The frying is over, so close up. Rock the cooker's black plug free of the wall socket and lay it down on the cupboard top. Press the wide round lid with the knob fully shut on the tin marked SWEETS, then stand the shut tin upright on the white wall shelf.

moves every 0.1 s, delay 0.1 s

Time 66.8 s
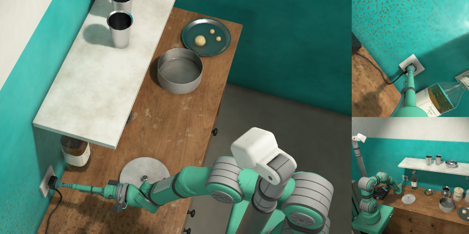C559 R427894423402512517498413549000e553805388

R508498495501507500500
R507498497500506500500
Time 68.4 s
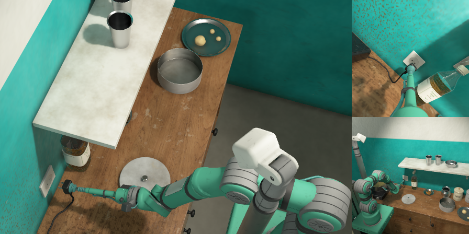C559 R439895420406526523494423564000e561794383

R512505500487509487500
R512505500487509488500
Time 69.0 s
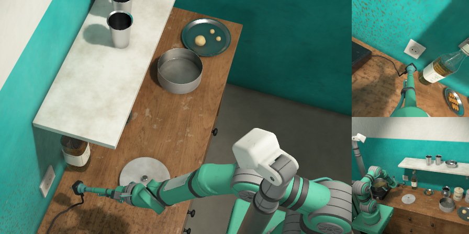C559 R446898421423556530493446584000e565781379

R511506499486509490500
R511506499486509491500
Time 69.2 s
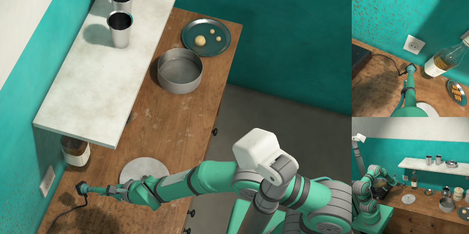C559 R449900421430565529495455589000e564778379

R511506499486508492500
R509506498487507493500
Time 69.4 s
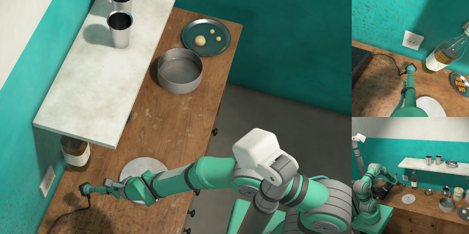C559 R451901421436572526499465594000e562775380

R508505498489507494500
R507505499490506495500
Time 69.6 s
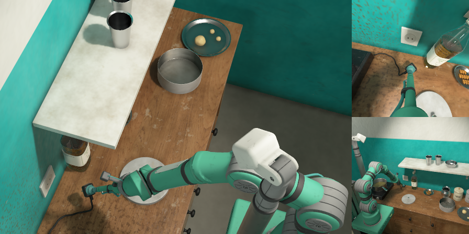C559 R453903421441578522503475597000e560772382

R507505499489507495500
R508505499488507495500
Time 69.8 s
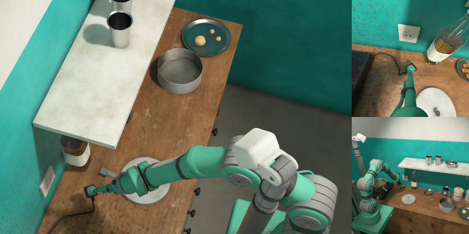C559 R454904421446582519507482598000e556769384

R509507498487508494500
R509507498486509493500
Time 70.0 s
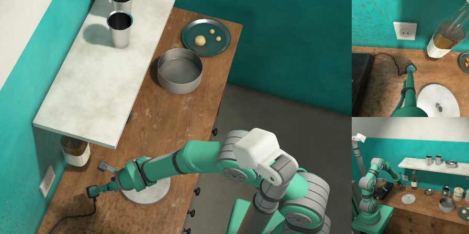C559 R456905421450585515512490599000e554767387

R510509499485509493500
R510511499486509494500
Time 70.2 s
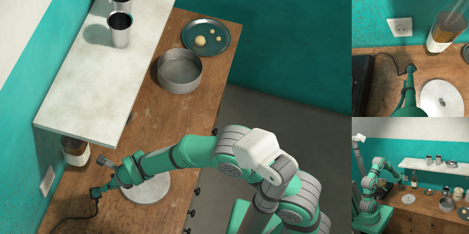C559 R458907421455589509519500598000e551766389

R509512498489508495500
R508514497492506495500
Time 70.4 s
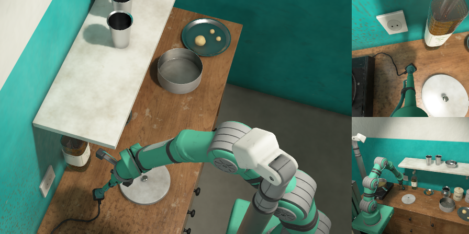C559 R460909421460592502526509596000e550767392

R506514497495504496500
R504511498498503497530
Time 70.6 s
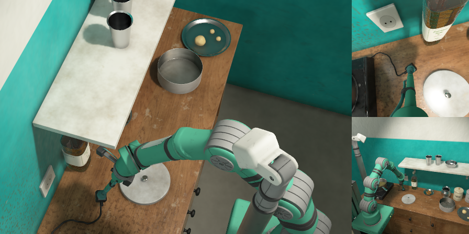C559 R462912421464593498531514594000e548769394

R502505498
R501501498
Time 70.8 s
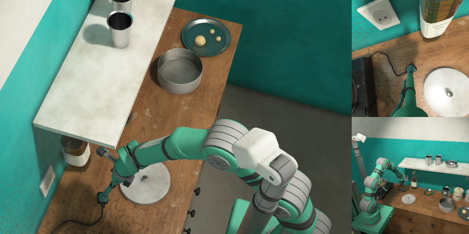C559 R462915421466594497533515593000e547770395

hold
R501500499
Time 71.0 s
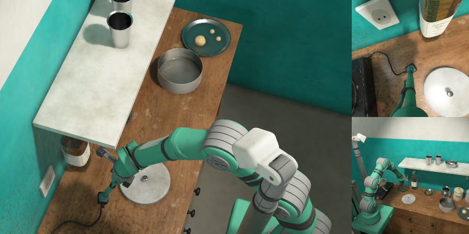C559 R463915420466594497534515593040e546770395

hold
hold
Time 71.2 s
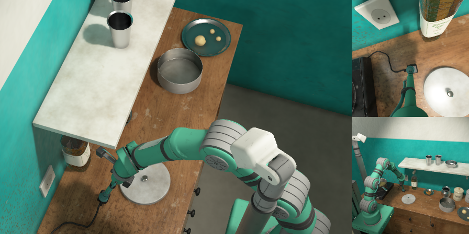C559 R463916421466594497534515593040e547770395

hold
R504493499501499500500
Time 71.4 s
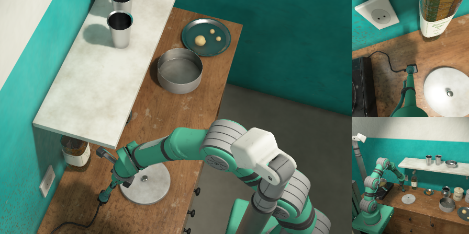C559 R463916421466594497534515593040e547770395

R509486500503497499500
R516482502505495498500
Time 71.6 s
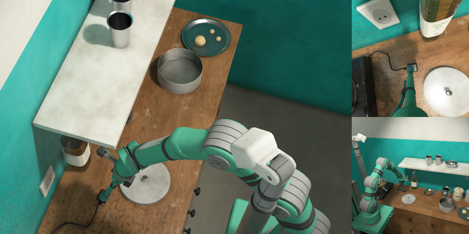C559 R464914421466594498533514593040e547770394

R522482504506494498500
R531486506508492498500
